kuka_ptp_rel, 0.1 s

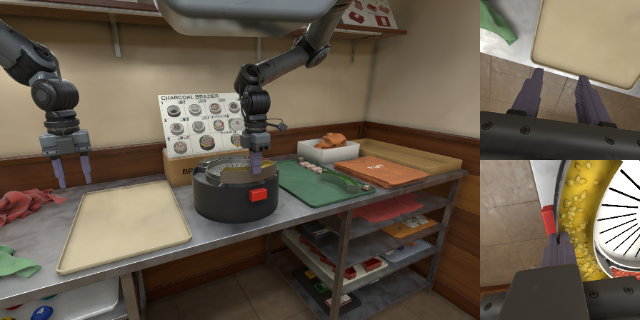R joints 66 19 -120 121 -69 -39 89, 195 -89 182, 0 0 -100, 98 22 0, 3. L joints 68 97 -124 133 -41 -32 -51, 150 400 218, 0 0 -100, 31 -95 0, 44. Torso joints 738. Base. Camera -514 126 448, 93 -22 -30, -23 -97 -1

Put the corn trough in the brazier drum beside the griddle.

R: PTP_REL {A1 -0.45, A2 0.17, A3 -0.25, A4 -0.68, A5 0.75, A6 -0.32, A7 -1.01}
R: GRIP(0.0)
